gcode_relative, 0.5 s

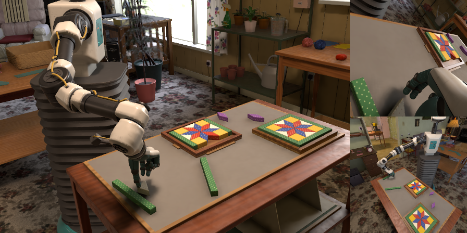R 310 -588 58, 0 0 -100, 22 97 0, 44, tips 15 17 124, 24 76 125, 7 77 125, -10 40 66, -21 39 60. Base. Camera 486 -1479 656, -7 91 -41, 100 5 -5

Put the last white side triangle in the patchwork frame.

G91 G1 X-0.5 Y0.4 Z-13.3 A0.0 B0.0 C0.0 S43.9
